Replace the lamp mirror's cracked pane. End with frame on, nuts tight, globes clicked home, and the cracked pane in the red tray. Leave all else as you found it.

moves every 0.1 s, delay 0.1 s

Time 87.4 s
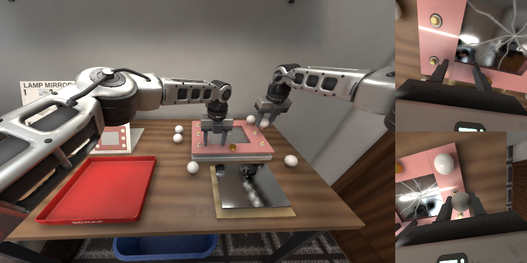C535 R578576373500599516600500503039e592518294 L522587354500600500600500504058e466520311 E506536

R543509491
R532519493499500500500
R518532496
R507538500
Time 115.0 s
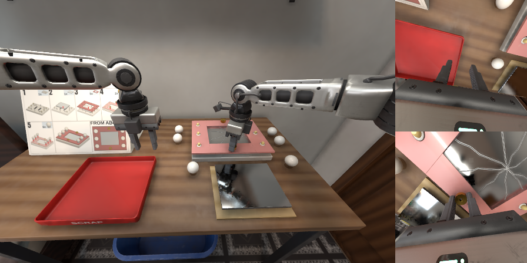C536 R539585348500600500536500593026e588518296 L465570329500600500600500504042e405505290 E506536

R501500499500444500500
R501500499500445499500
R501500499500445499500
R501500499500444500500
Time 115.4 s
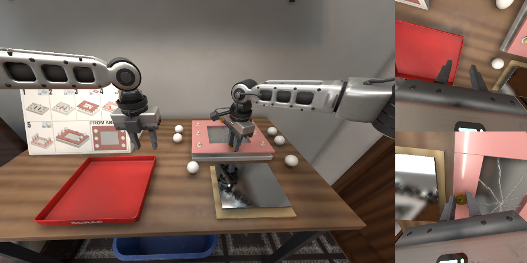C536 R539585347499600500457500590026e589519296 L465569329500600500600500504042e405505290 E506536

R501500500500444500500
R501500500500445500500
R501500500500445500500e501502500
R500500500500445500500
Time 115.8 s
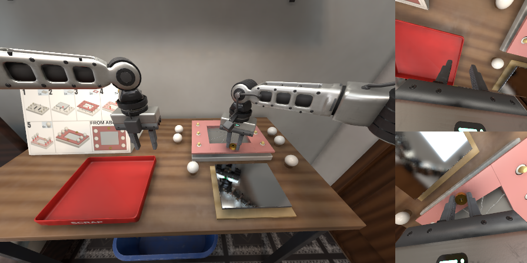C536 R539585347500600500404500529026e589522296 L465569329500600500600500504042e405505290 E506536

R500500500500445500500
R500500500500457500500
R500500500500478500500
hold
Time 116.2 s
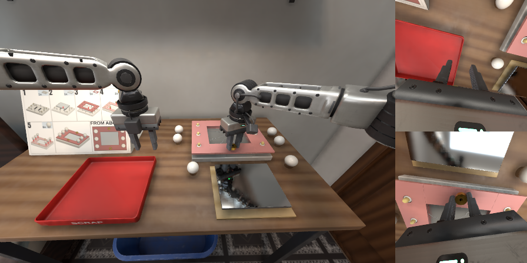C536 R539585347500600500410500457026e589523296 L465570329500600500600500504042e405505290 E506536

hold
R500500500500500500512
hold
hold
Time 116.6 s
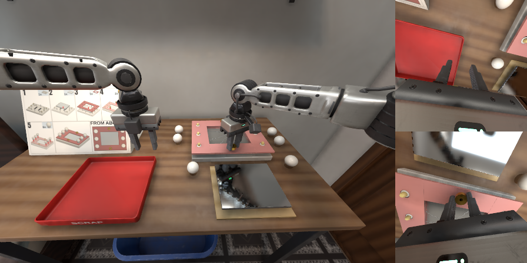C536 R539585347500600500413500452038e589523296 L465570329500600500600500504042e405505290 E506536

hold
R500500500500504500500
R500500500500523500500
R500500500500543500500
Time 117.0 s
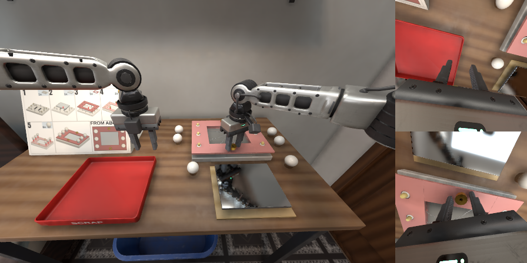C536 R539585347500600500410500457038e589523296 L465570329500600500600500504042e405505290 E506536

R500500500500553500500e499492499
R500500500500555500500
R500499500500555500500
R500500500500555500500
